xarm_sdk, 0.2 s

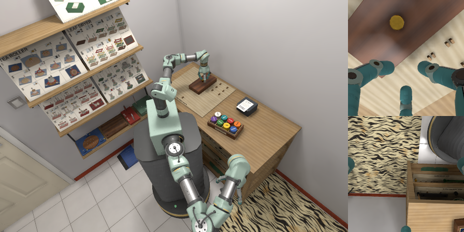R 298 -398 260, 0 0 -100, 0 100 0, 142, tips 0 -82 147, 71 41 147, -71 41 147. L 413 593 137, 0 0 -100, 95 32 0, 37, tips 0 27 146, 23 -13 146, -23 -13 146. Base. Camera 78 -742 1306, 0 65 -76, 98 -17 -14
right.set_servo_cartesian([298.3, -398.3, 259.6, 179.9, -0.1, -180.0])
right.set_gripper_position(850)
right.move_thumb(0.0, -81.8, 146.7)
right.move_index(70.7, 40.8, 146.7)
right.move_middle(-70.7, 40.8, 146.7)
left.set_servo_cartesian([413.4, 593.1, 136.5, 179.8, 0.4, 108.4])
left.set_gripper_position(223)
left.move_thumb(0.0, 26.8, 146.3)
left.move_index(23.0, -13.5, 146.4)
left.move_middle(-22.9, -13.1, 146.2)
base.move(0.0, 0.0, 0.0)

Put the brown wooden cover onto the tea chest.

right.set_servo_cartesian([298.3, -398.4, 259.6, 180.0, -0.2, -180.0])
left.set_servo_cartesian([412.9, 652.8, 129.9, 179.5, -0.1, 108.4])
left.set_gripper_position(224)
left.move_thumb(0.0, 27.8, 146.8)
left.move_index(23.2, -13.7, 146.5)
left.move_middle(-23.1, -13.0, 146.7)
base.move(0.1, -0.2, 0.0)
